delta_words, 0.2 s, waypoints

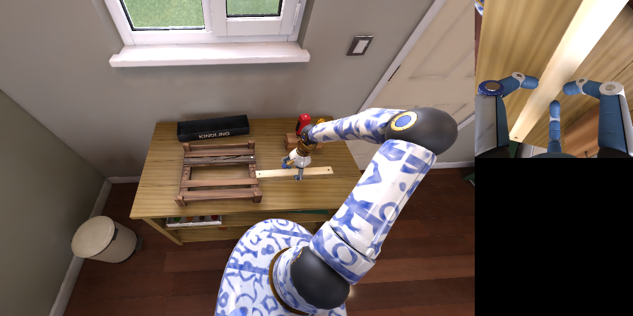R 267 741 450, 0 100 1, -6 -1 100, 38, tips 0 -35 136, 19 13 131, -19 13 131. Base. Camera 811, 0 82 58, 100 0 0

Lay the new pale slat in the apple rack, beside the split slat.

R left 96 down 1 near 9 tipaway 0 close 14t500508498i501495499m499495499 B500500500
